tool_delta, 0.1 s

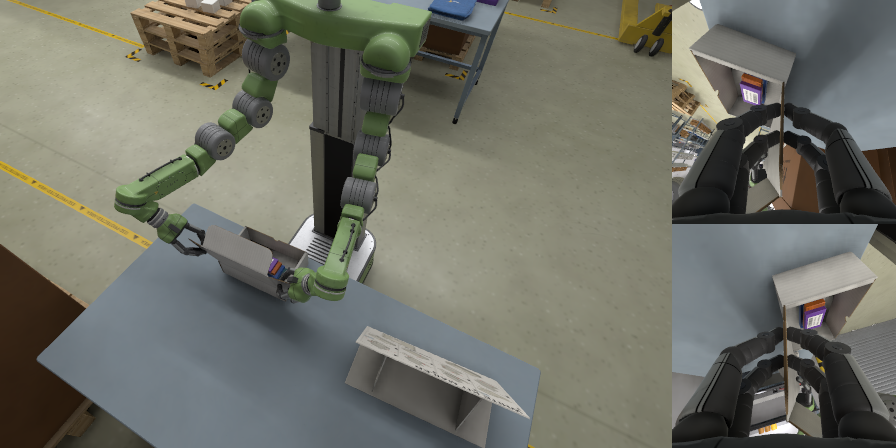R -407 989 623, 63 76 -17, 52 -25 82, 0, tips 19 -5 146, 18 8 147, -18 9 146, -18 -5 146. L -126 988 492, -53 77 34, -25 25 -94, 0, tips 19 5 147, 18 -9 146, -18 -8 146, -18 5 146. Base. Camera 1959, 2 80 59, 100 -2 0

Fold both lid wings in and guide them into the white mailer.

R500503500507500508500t500514493i500480490m500483491r500518490 L501498501495499494501t500486493i500519490m500517491r500485492 B500500500
